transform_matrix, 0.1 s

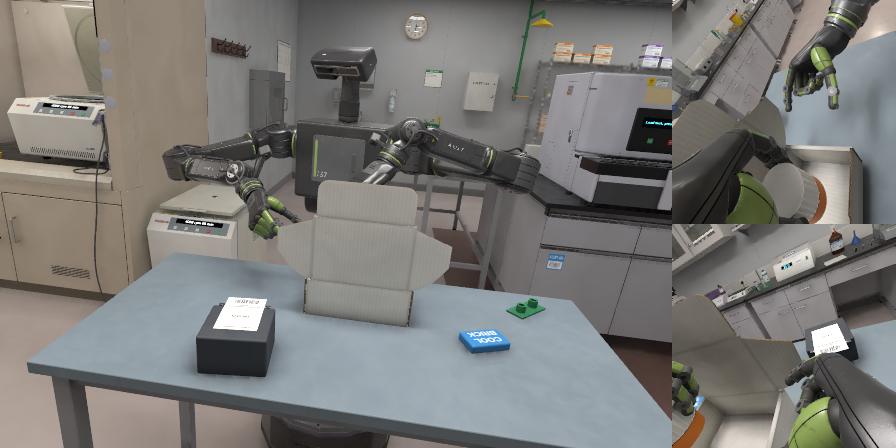R 451 15 1014, -9 86 -49, 100 9 -4, 56, tips 15 -2 125, 15 96 125, 6 44 74, -10 40 66, -21 39 60. L 402 160 1052, 0 0 -100, -76 65 0, 51, tips 16 -11 125, 24 -77 125, 7 -77 125, -10 -43 56, -22 -42 51. Base. Camera 1304 384 1342, -91 -28 -31, -32 95 7
right matrix: -0.013 0.996 -0.094 0.451 0.496 0.088 0.864 0.015 0.868 -0.036 -0.495 1.014; gripper: 0.056; thumb: 0.015 -0.002 0.125; index: 0.015 0.096 0.125; middle: 0.006 0.044 0.074; ring: -0.010 0.040 0.066; little: -0.021 0.039 0.060
left matrix: -0.646 -0.763 0.001 0.402 -0.763 0.646 0.004 0.160 -0.004 0.001 -1.000 1.052; gripper: 0.051; thumb: 0.016 -0.011 0.125; index: 0.024 -0.077 0.125; middle: 0.007 -0.077 0.125; ring: -0.010 -0.043 0.056; little: -0.022 -0.042 0.051
base: 0.000 0.000 0.000

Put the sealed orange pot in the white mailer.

right matrix: -0.011 0.995 -0.104 0.433 0.362 0.101 0.927 0.049 0.932 -0.027 -0.361 1.017; thumb: 0.015 -0.001 0.124; index: 0.015 0.095 0.125; middle: 0.006 0.044 0.075; little: -0.022 0.039 0.060
left matrix: -0.269 -0.963 0.000 0.401 -0.963 0.269 -0.006 0.159 0.006 -0.002 -1.000 1.053; gripper: 0.036; thumb: 0.016 -0.027 0.123; index: 0.023 -0.070 0.124; middle: 0.006 -0.069 0.124; little: -0.021 -0.042 0.051
